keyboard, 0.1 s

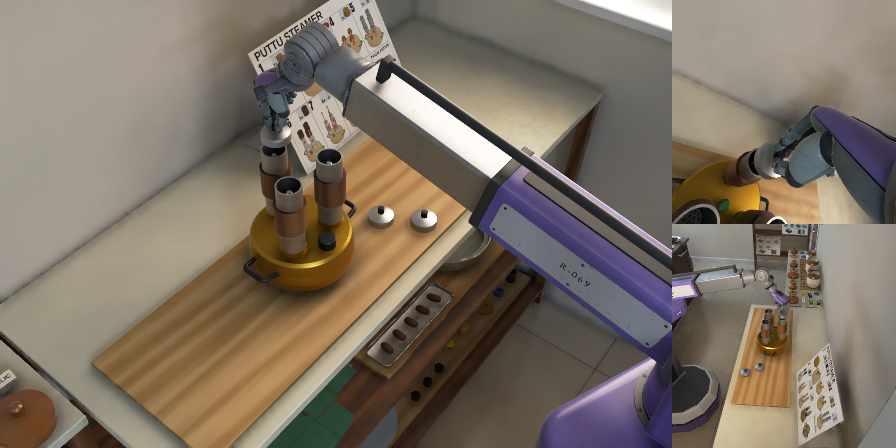R -116 830 1079, 0 100 0, -55 0 83, 6, tips 14 36 122, 23 57 122, 6 58 123, -8 29 66, -17 31 59. Base. Camera 1148, -1 71 70, 100 1 0

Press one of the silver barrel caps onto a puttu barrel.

> a1 f3 s1 x6 thumb 0 2 -1 index -1 -1 -1 middle 0 -1 -1 ring 0 0 -2
